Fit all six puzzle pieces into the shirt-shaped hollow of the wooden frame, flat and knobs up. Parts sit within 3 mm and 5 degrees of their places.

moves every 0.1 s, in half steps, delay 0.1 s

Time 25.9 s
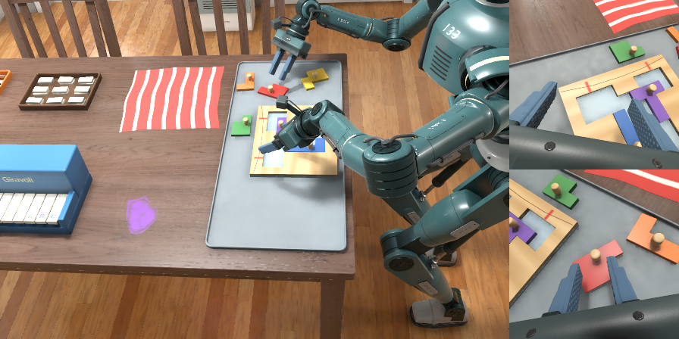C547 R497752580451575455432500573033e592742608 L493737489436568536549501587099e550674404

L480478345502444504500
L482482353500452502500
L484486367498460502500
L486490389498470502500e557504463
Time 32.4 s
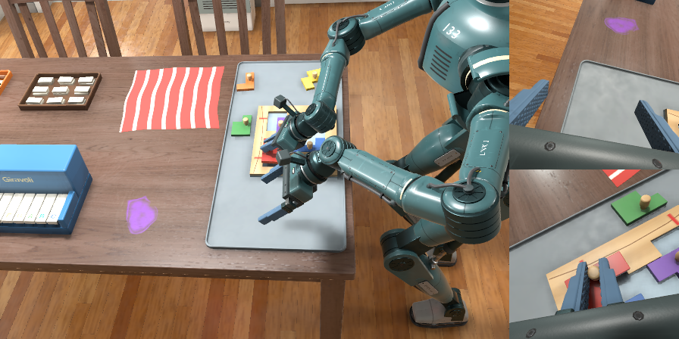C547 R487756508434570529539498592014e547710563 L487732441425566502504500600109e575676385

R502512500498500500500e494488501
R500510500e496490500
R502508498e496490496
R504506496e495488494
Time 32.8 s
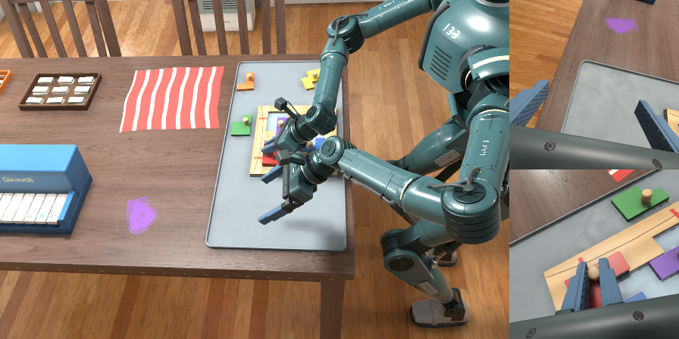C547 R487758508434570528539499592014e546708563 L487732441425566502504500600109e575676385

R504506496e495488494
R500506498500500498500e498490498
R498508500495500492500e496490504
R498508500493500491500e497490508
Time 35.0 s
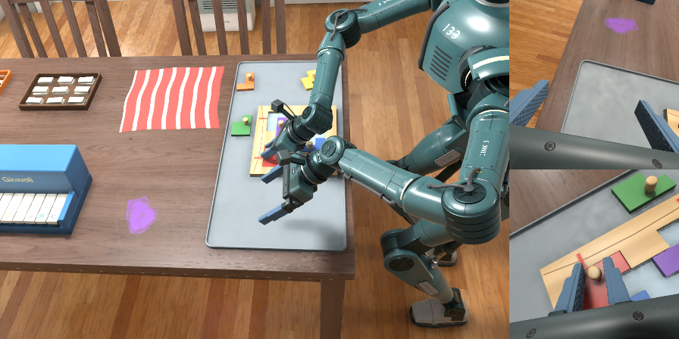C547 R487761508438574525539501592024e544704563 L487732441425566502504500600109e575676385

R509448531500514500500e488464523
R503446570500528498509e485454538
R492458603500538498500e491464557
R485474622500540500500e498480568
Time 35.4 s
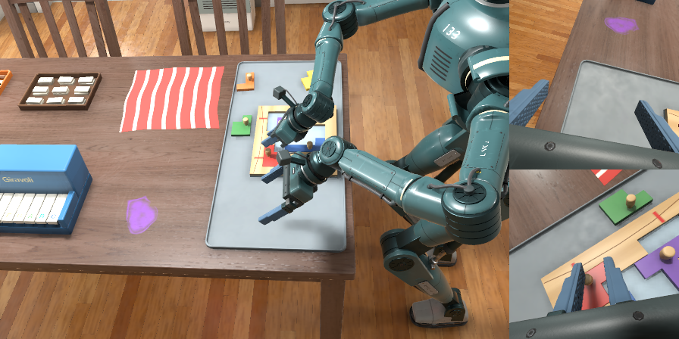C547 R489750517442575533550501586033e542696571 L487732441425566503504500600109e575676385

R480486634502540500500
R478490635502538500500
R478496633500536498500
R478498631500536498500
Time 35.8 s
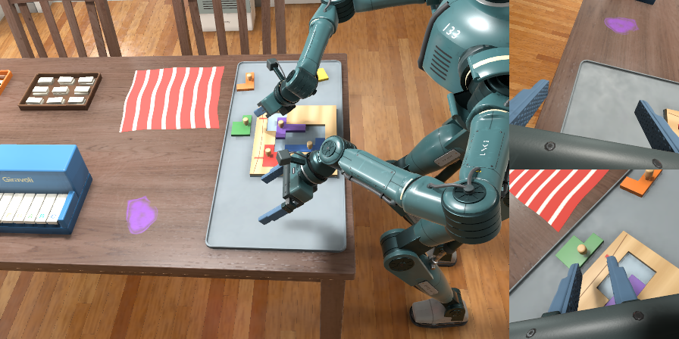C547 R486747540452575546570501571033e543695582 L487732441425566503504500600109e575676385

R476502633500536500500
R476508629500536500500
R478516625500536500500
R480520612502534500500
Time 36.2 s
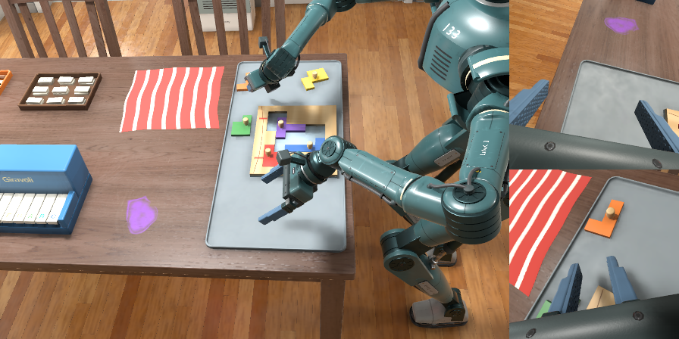C547 R480748571468575557587501548033e547695596 L487732441425566503504500600109e575676385

R486522584502528500500
R491522553500520500500
R496514522500510500500
R499506506
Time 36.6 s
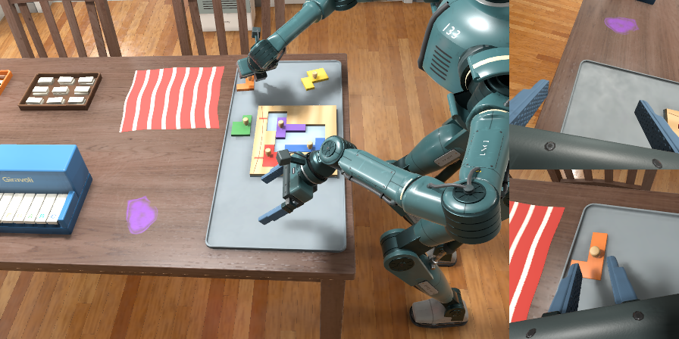C547 R478753587479575562595500532033e547697597 L487732441425566502504500600109e575676385

hold
hold
R497510510
R492522521
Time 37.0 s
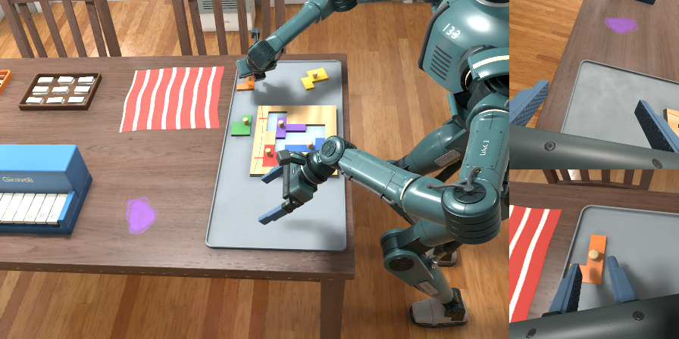C547 R478753587479575563595500531033e547697597 L487732441425566502504500600109e575676385

R490532527
R490534527
R492528523
R494520517
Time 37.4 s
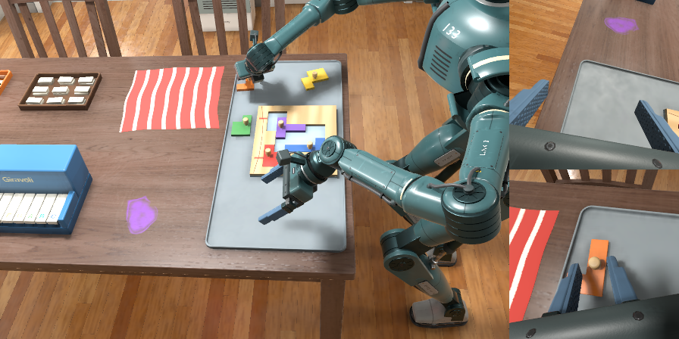C547 R476760593479575563595500531033e548700597 L487732441425566502504500600109e575676385

R495512511
R497510508
hold
hold
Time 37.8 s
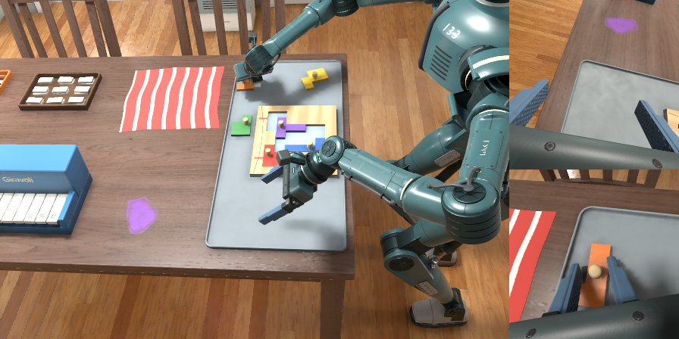C547 R475762595479575563595500531033e548701597 L487732441425566502504500600109e575676385

hold
R500500500500500500467
hold
hold
hold
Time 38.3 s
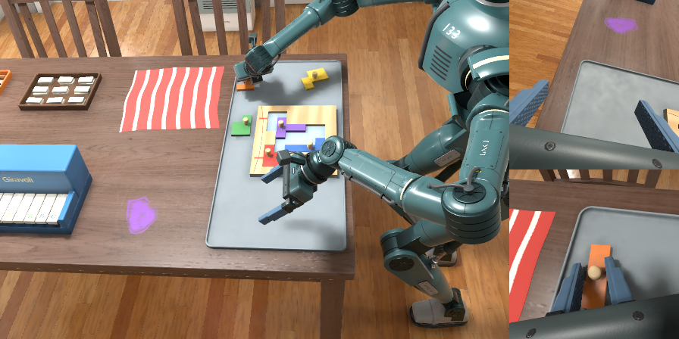C547 R475762595479575563595500531019e548701597 L487732441425566502504500600109e575676385

hold
hold
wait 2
R500486498500496500500
R500472496500488502500
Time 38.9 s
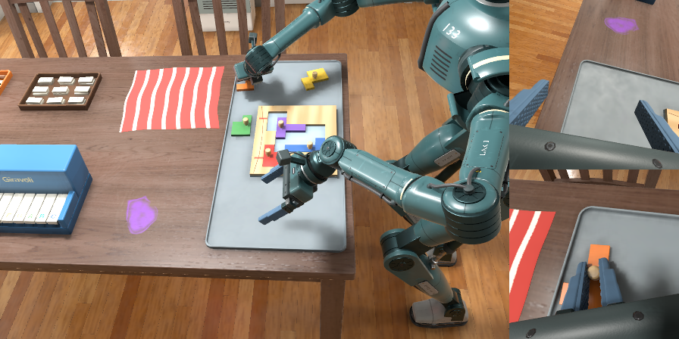C547 R475762595479575563595500532014e548700597 L487732441425566502504500600109e575676385

R501466490500468502500
R504472480502448502500
R507478467502436502500
R508482459500430502500
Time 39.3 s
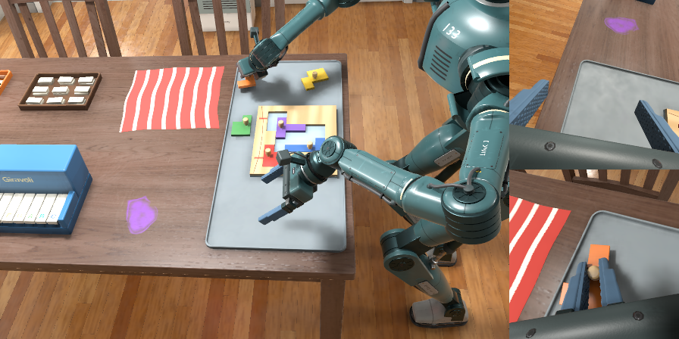C547 R475757592465574557586501551014e551697605 L487732441425566503504500600109e575676385

R510486455500428502500
R512488453500428502500e535476555
R513490451500428502500
R513490451500428502500
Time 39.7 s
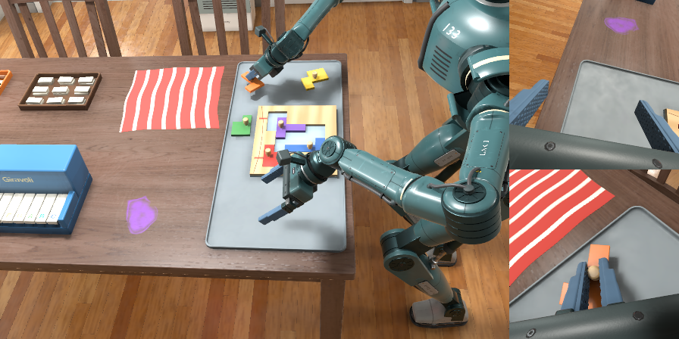C547 R478753583440573533550501587014e559693618 L487732441425566503504500600109e575676385

R513494451500428502500
R513494449498428502500
R515496448498428502500e525478526
R517496448498428500500
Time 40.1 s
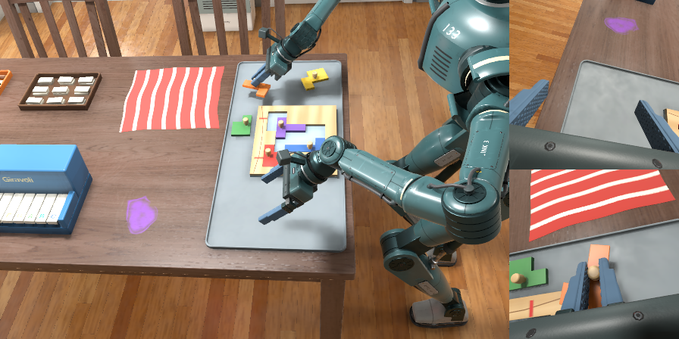C547 R481751571430572494494502600014e567689628 L487732441425566503504500600109e575676385

R517498450498428500500
R518500452498432500500
R514498460498442500500e483452490
R511498469498454502500e485466487 Le498496502
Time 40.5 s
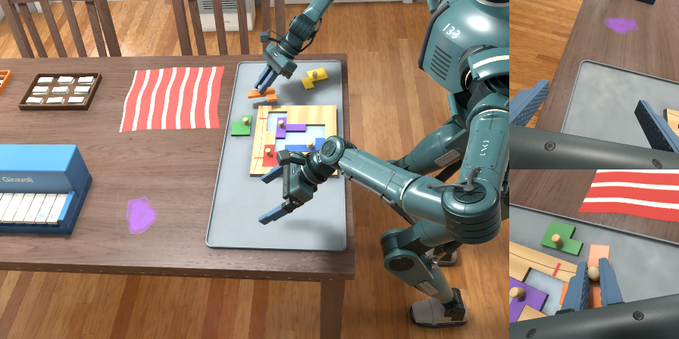C547 R485751561441571461447503585014e567681628 L487732441425566502504500600109e575676385

R508498473498462502500e493502495
R511502471498460500500e502542500
R513500467498452498500e506568499 Le502504500
R519502462498444500500e499576490
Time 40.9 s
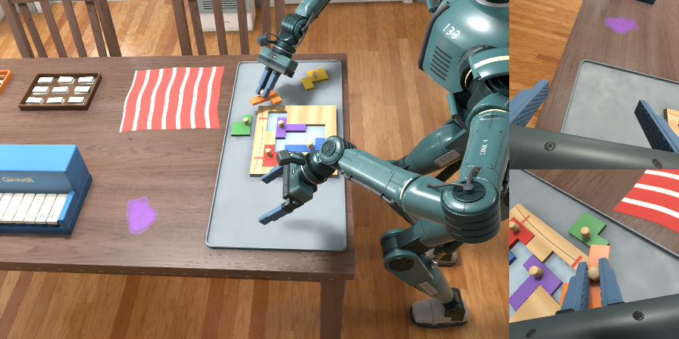C547 R486751555454570445425503566014e566686627 L487731441425566503504500600109e575675385

R520504456496436500500e485568473
R518500454496430500500
R520504454494428501500
R518508458496430500500
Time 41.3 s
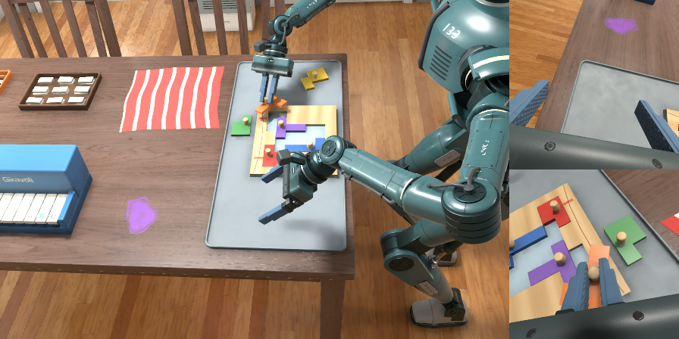C547 R490751546485568429403504525014e561698619 L487731441425566502504500600109e575676385

R517510468498438500500
R512508477498450500500
R507512489498466500500
R504512496500478500500
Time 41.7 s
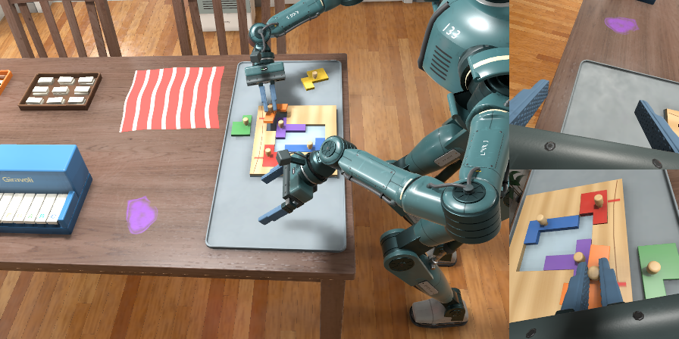C547 R493753540514567427401504485014e553701605 L487732441425566502504500600109e575676385

R502512498
R502512500502496500500
R500510502
hold
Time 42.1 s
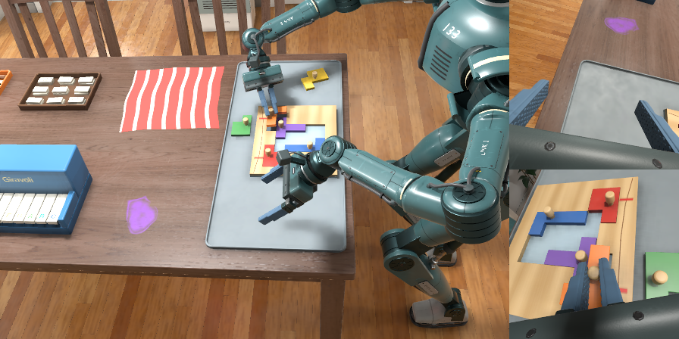C547 R493755540519567428403504478014e551702603 L487732441425566502504500600109e575676385

hold
R500500498
hold
R500502500500502500500
R500506500
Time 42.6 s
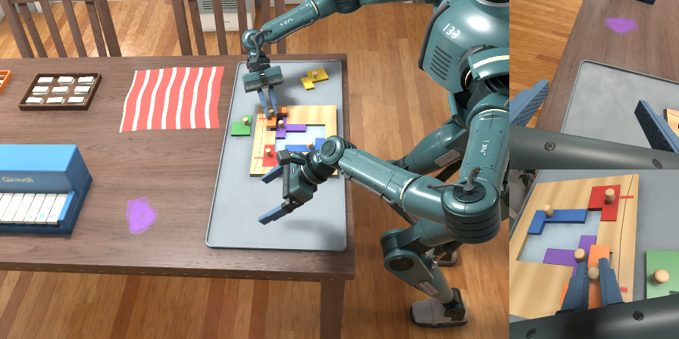C547 R493756540519567428403504478014e551702602 L487732441425566502504500600109e575676385

R500510500
R498510502
R496506504
R496504504
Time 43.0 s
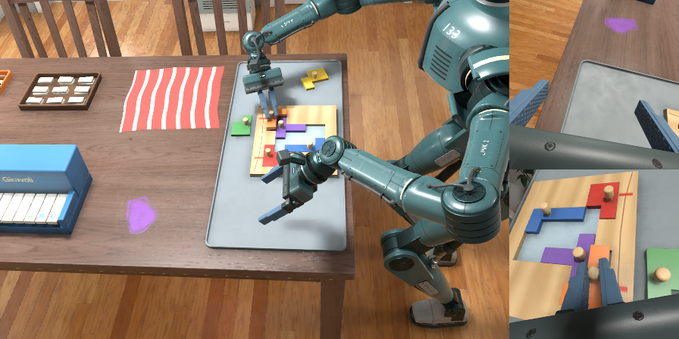C547 R493758540519567428402504478014e551703602 L487732441425566502504500600109e575676385

R498504500502500500500
R500508500506500503500
R500510498511500509500
R502508498513500513500
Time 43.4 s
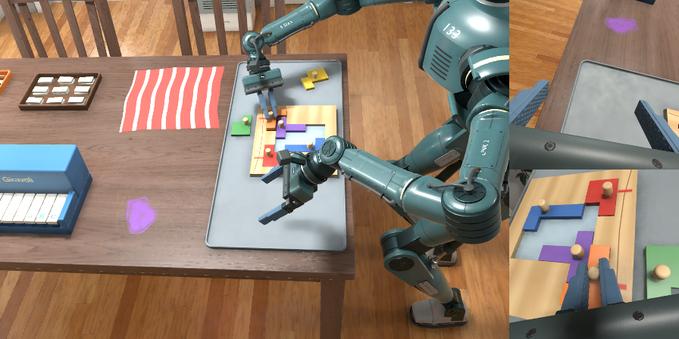C547 R493759540519569430402504479014e551703602 L487732441425566502504500600109e575676385

R502510498511500509500
R500510500507500505500
R500508498
hold
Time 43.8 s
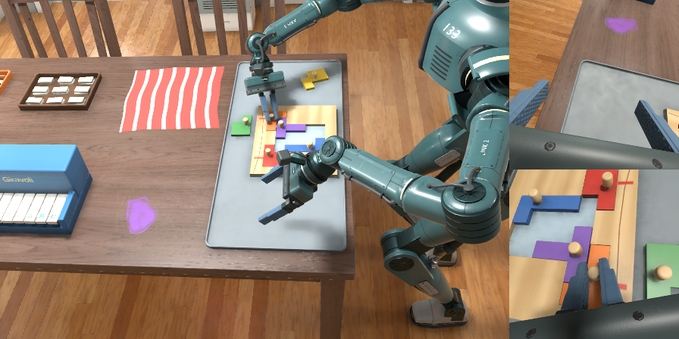C547 R493760540514575435402499479014e552701604 L487732441425566502504500600109e575676385

hold
R500500500
hold
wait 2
R500502500500500500510
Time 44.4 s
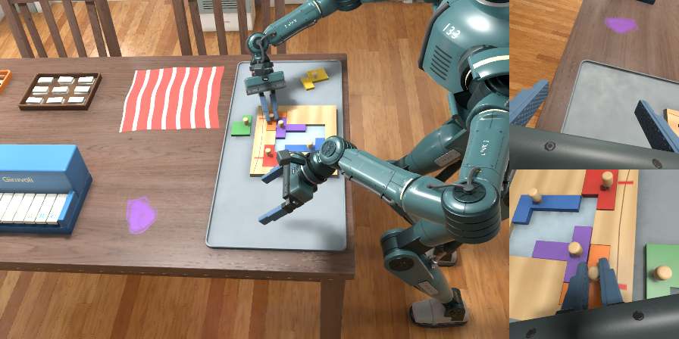C547 R493760540514575435402499479014e552701604 L487732441425566502504500600109e575676385

hold
hold
hold
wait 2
R499480506
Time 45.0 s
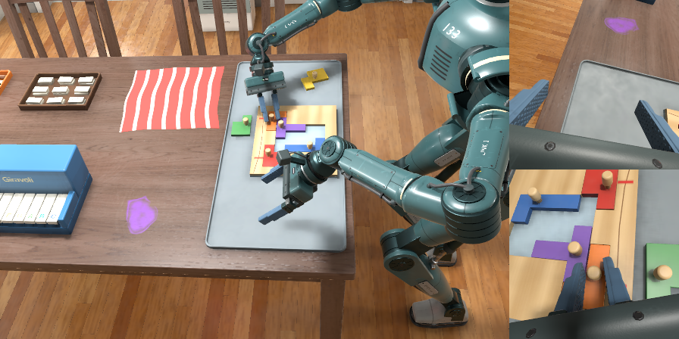C547 R493761540514575435402499479024e552701604 L487732441425566502504500600109e575676385

R499462516500502500500
R514448545500514500500
R535446571500528500509
R555456593498538500500
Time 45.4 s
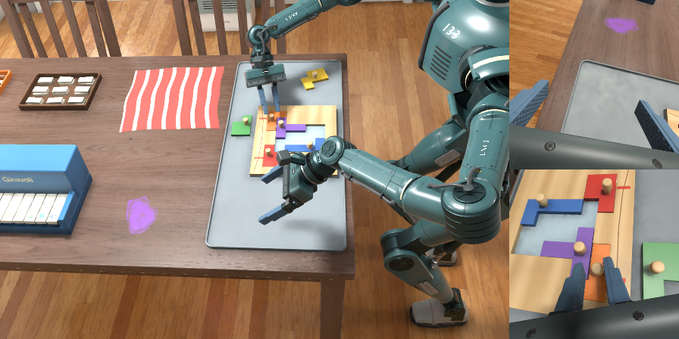C547 R495753546509575434401500485024e558696616 L487732441425566503504500600109e575676385

R566470602498540500500
R572486606500540498500
R574492606500538498500
R578500605498538498500
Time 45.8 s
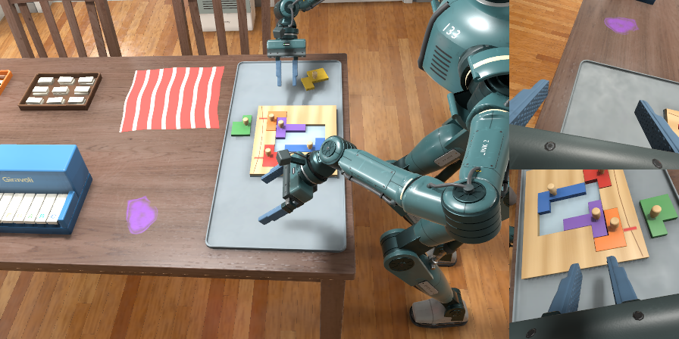C547 R509747567490575434401499514033e583691638 L487732441425566503504500600109e575676385

R578504605498540500500
R574510600500540500500
R569518592500540500500
R551526568500532498500
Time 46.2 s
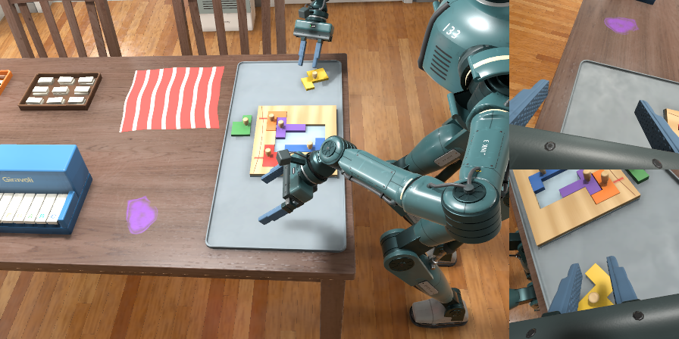C547 R525748588471574439409499542033e610685647 L487732441425566503504500600109e575676385

R532528539500524498500
R511520515
R505508506500504500500
hold
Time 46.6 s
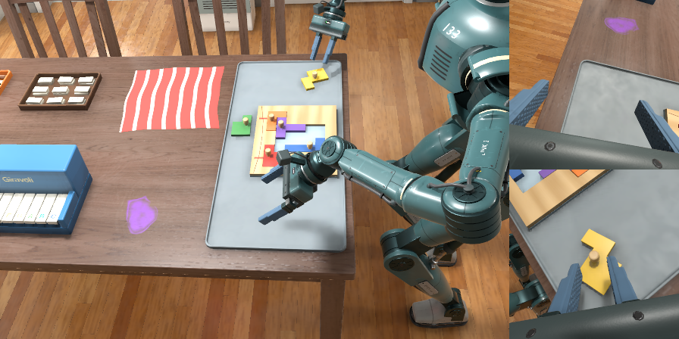C547 R531753595463574444416500555033e617683647 L487732441425566502504500600109e575676385

R500500500
R498502498
R495510490
R490522481
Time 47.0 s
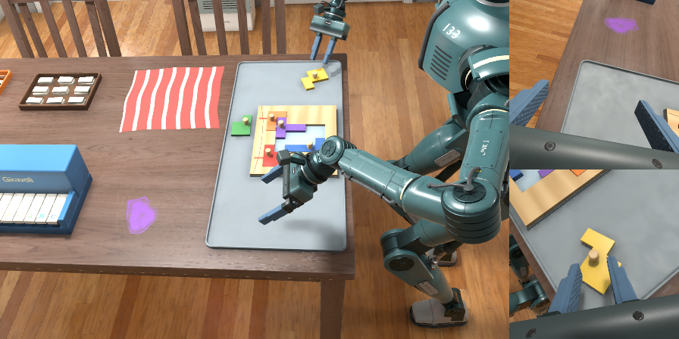C547 R530753595463574444416500555033e616684647 L487732441425566502504500600109e575676385

R485530473
R485532473
R488526479
R491520485
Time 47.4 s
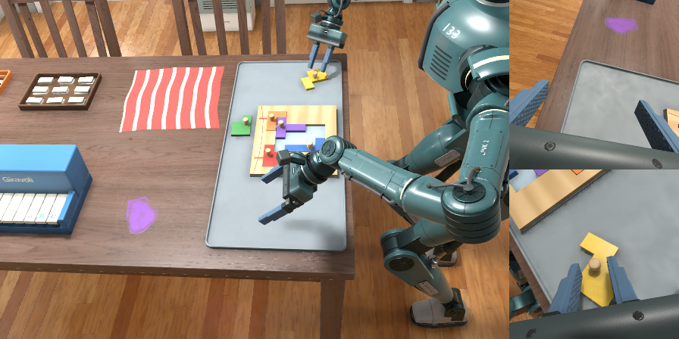C547 R528758591463574444416500555033e611687647 L487732441425566502504500600109e575676385

R493514491
R495510492
hold
hold
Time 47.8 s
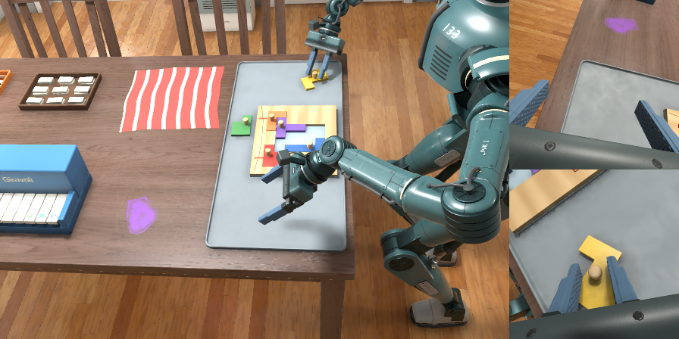C547 R526762588463574444416500555033e608689646 L487732441425566502504500600109e575676385

hold
R500498500500500500467
hold
hold
hold
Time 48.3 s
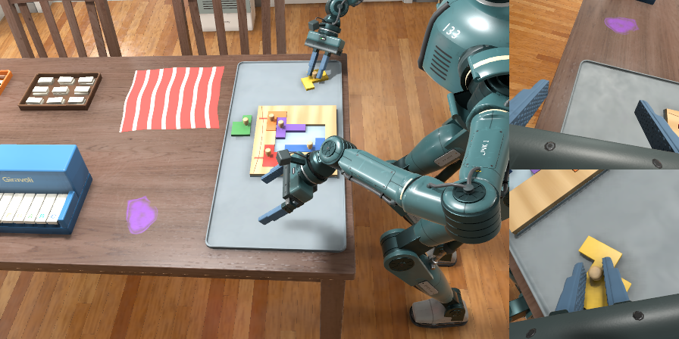C547 R526761588463574444416500555016e608689646 L487732441425566502504500600109e575676385

hold
hold
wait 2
R500482500
R497462492500502500500
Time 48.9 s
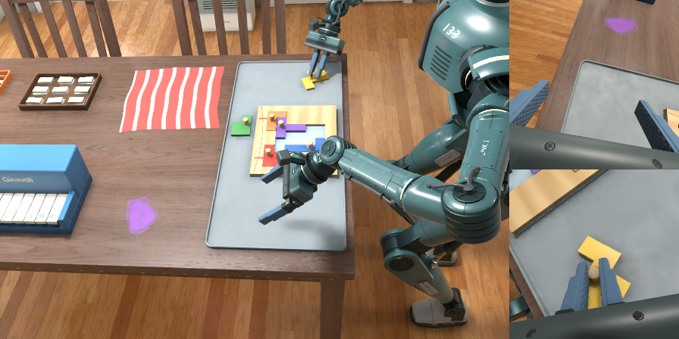C547 R526761588463574444416500555015e609688646 L487732441425566502504500600109e575676385

R484448459500508498500e486488499
R472448420498514498500e459496494
R464456391498516498500e432506486
R463472381498516496500e411514476
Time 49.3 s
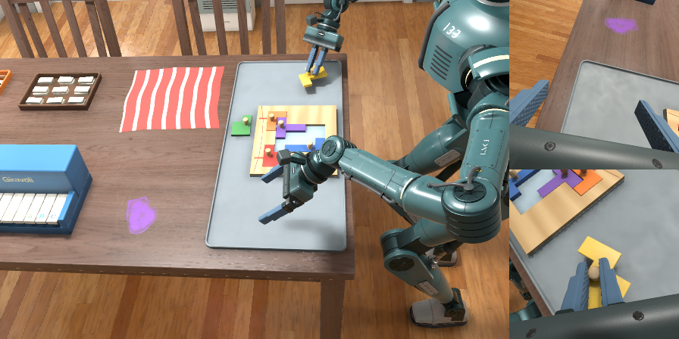C547 R522751577460574446420501560015e602687645 L487732441425566502504500600109e575676385

R458480375498518496500
R458488375498518498500
R458492373496518498500
R458498375496518498500
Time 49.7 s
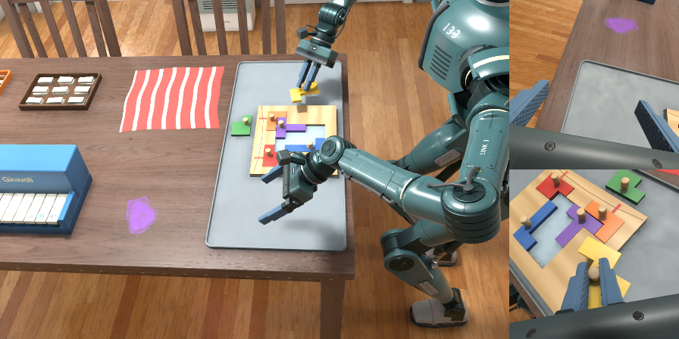C547 R514747551456574449427504569015e580693636 L487732441425566502504500600109e575676385

R458504375496518498500e397538413
R461510383498518498500
R469518402498516498500
R477524428498512498500
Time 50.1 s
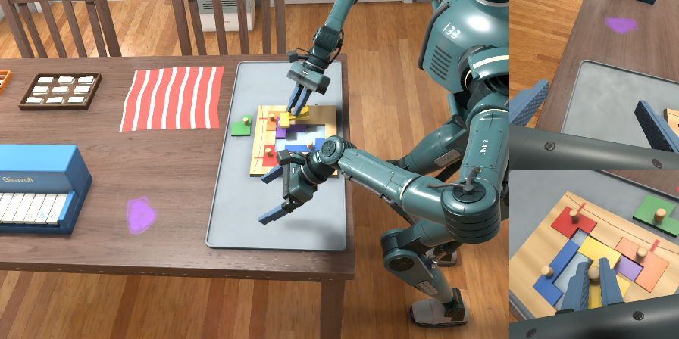C547 R505749526452574453436507577015e561701617 L487732441425566502504500600109e575676385

R488528461498508498500
R495528486
R498522498
R500514500
